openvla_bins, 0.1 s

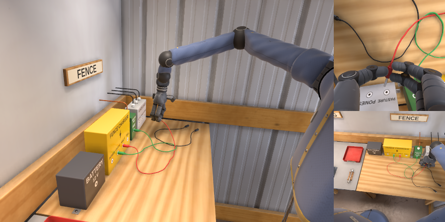R -51 52 1306, -12 93 34, -36 27 -89, 4, tips 0 -14 158, 15 14 158, -15 11 160. Base. Camera 595, 5 -94 -34

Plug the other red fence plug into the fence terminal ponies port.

124 123 143 129 112 122 0 128 128 128 128 128 128 128 128 128 128 128 128
